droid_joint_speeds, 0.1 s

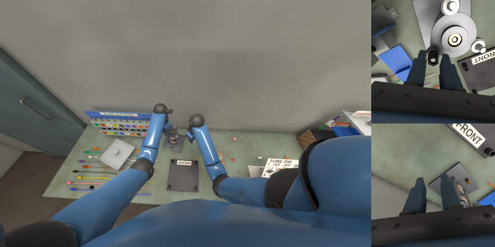R joints -11 8 109 0 -112 -19, 482 -134 187, 9 2 -100, -51 86 -3, 28. L joints -20 31 74 0 -104 149, 581 37 173, 0 0 -100, -78 -63 0, 26. Torso joints 785. Base. Camera 103 -14 901, 58 -11 -81, -19 -98 0

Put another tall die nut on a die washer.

[0.00, 0.00, 0.00, 0.00, 0.00, 0.00, 0.70, 0.00, 0.01, -0.02, 0.00, 0.01, 0.23, 0.92, 0.000, 0.000, 0.000, 0.00]
